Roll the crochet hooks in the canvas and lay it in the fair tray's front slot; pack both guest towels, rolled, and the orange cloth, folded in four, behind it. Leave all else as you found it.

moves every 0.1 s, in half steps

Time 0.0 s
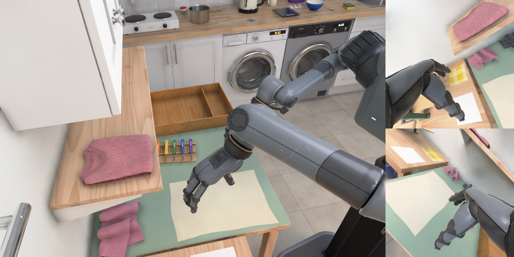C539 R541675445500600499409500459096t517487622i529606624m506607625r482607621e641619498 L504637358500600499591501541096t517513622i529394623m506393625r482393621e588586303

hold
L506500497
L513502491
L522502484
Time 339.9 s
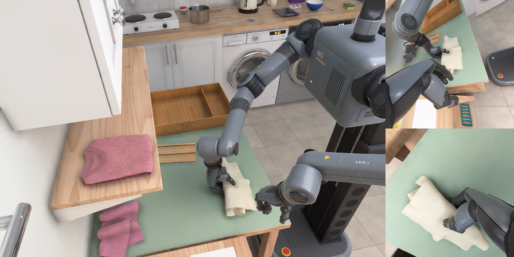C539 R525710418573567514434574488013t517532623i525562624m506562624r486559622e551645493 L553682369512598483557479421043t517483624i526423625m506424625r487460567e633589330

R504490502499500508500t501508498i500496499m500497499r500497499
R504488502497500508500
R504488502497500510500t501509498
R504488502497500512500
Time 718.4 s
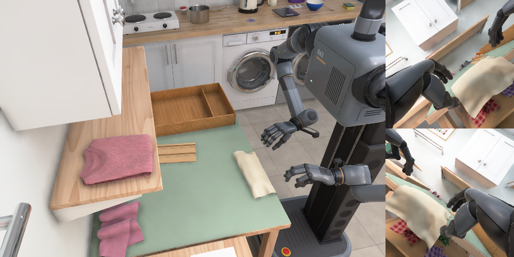C539 R576707470437570467437429469053t517512624i527583625m506581625r485579621e600647567 L586707420429570504570571496049t516486624i527420625m506420625r487460567e681638361

Rt500478499i502521499m500521500r503462466
Rt500481497i502518497m500521499r502470457
Ri501511498r500486461
hold
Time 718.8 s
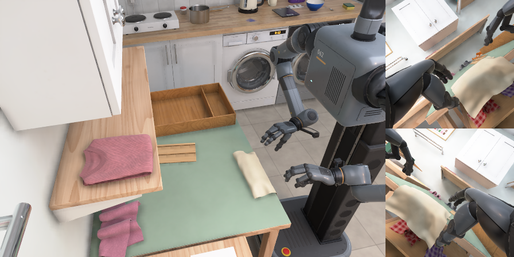C539 R576707470437570467437429469096t517489622i529605624m506605625r487540575e600647567 L586707420429570504570571496049t516486624i527420625m506420625r487460567e681638361

Rm500502500
hold
Rr500500499
hold
Rt500501500i500499500m500499500 L500498500500500498500t500501500i500499500m500499500
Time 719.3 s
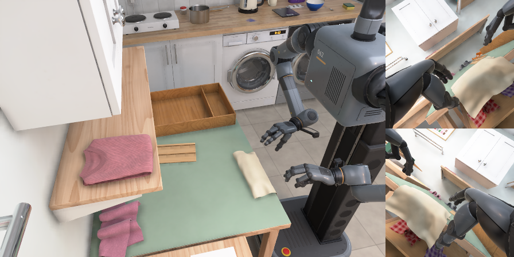C539 R576707470437570467437429469096t516487622i529606623m506607625r487540567e600647567 L586707420429571504570571496049t516486624i527420625m506420625r487460567e681638361

R498496498502502498500 L498496500500500496500
R496490498504502496500t500501501m500498500 L496492498500500496500t500502500i500498500m500498500
R494486497503502494500m500499500 L492486497499498494500m500499500
R489482495503502490500t500502501i500498501m500497500 L489482495501496490500t500502500i500498500m500498500
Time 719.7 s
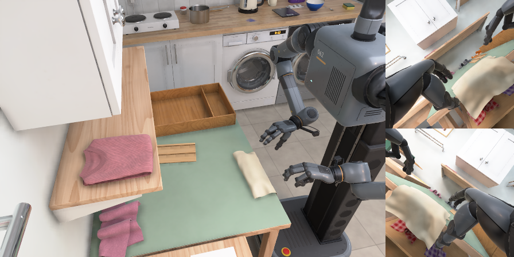C539 R575705470439573470434432468096t517488622i529605623m506605625r487540567e601646568 L585705419432574503574568496053t516488624i527419625m506419625r487460567e682637361

R485478495505502487500m500498500 L485478495501498488500
R481474494507502487500t500504501i500496501m500497500e489486509 L483476496499498486500t500503500i500497500m500497500
R477474492508504485500t500507502i500496501m500499500e488488505 L477474492498496482500
R473474491508506483500t500514503i500493502m500495501r500500497e490492505 L473474493500494480500t500503500i500497500m500497500
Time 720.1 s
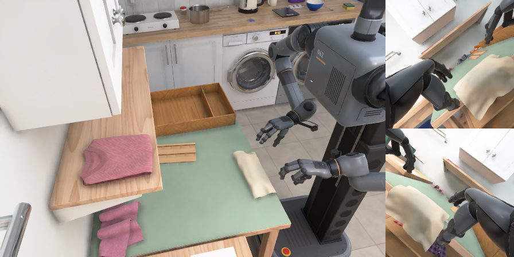C539 R571700469447581476426442467091t517494624i528600625m506603625r487540567e599643570 L581700418442582501582558498058t516491624i527416625m506416625r487460567e686634364

R471478491508506483500t500502500i500498500m500499500r500499500 L471478493500494480500t501503500i500497500m500497500e526504541
R469484491510504483500t500505501i500497500m500497500r500500499 L471484491500494480500t501503500m500497500e516512541
R465490492508506479500t500496499i500501499r500500502 L467490489500494480500i500498500e508524541
R459496490508508477500t500500499i500498499m500496500 L463496490502494478500t500502500i500498500m500498500e493538533
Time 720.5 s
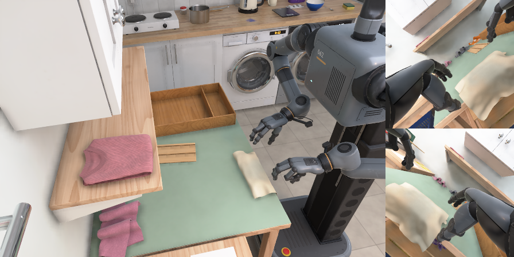C539 R564698467460590483416456467083t517498625i528597625m506599625r487540566e596643570 L574697416456590500590544502064t517493624i527413625m506413625r487460567e690637373

R452500487508508477500t500500499i500499500m500498500r500500501 L455500489503492476500e474552519
R444502486505508475500t500509501i500496501m500495500r500500497 L451504489503492474500t500502500i500498500m500498500
R438502486505510473500t500501500i500498500m500497500r500501500 L447506491503494472500
R438504486507510473500t500502500i500498500r500501500 L447508491505494471500t500502500
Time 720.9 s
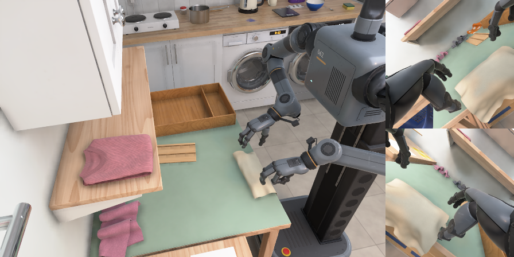C539 R552698464477597490408475471075t517502625i528593625m506595625r487541566e590645566 L563698414474597500596526508068t517495624i527411625m506411625r487460567e680650373

R442506486507510475500t500510500i500494500m500495500r500500499e455512473 L449508491505494473500i500499500m500499500
R446508487507510475500t500500499i500498500m500497500r500499501e453508473 L455510491503494474500t500502500i500498500m500498500
R457510490507508473500t500501500m500497500r500499500 L463510494503492472500
R471510493505508475500t500508500i500495500m500493500r500500498 L473510495503494474500m500499500
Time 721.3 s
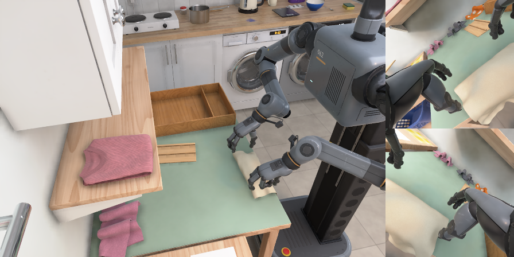C539 R543701462496600496403495476069t517505624i528591625m506591625r487540566e581647560 L555701412495600503599505514071t517497624i528409625m506409625r487460567e663661372

R484512498503506486500t500497500i500500499m500500499r500500501 L486510497502496484500
R494514499501502494500t500495499m500502500 L494512499501498494500
R500514500r500500502 L500514500
R500516500 L500516500
